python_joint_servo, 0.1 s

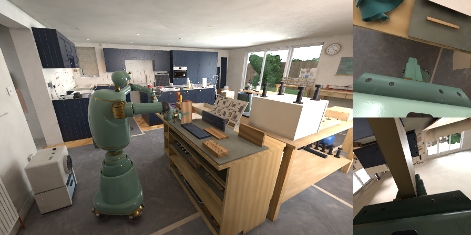R joints 104 13 -124 86 20 -88 -29, 714 -73 995, 100 0 3, 0 100 0, 18. L joints 124 54 -111 117 115 -89 88, 502 241 988, 26 -2 -96, 0 -100 2, 0. Torso joints 264. Base. Camera 10 -1313 1431, 41 86 -32, 90 -43 -1
right.servo_j([1.809, 0.230, -2.172, 1.494, 0.341, -1.537, -0.507])
right.gripper.move(0.018)
left.servo_j([2.168, 0.939, -1.930, 2.035, 2.005, -1.548, 1.539])
left.gripper.move(0.000)
torso.move(0.264)
base.move(0.000, 0.000, 0.000)

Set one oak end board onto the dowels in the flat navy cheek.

right.servo_j([1.800, 0.225, -2.176, 1.482, 0.339, -1.530, -0.507])
right.gripper.move(0.000)
left.servo_j([2.167, 0.936, -1.929, 2.027, 2.008, -1.548, 1.534])
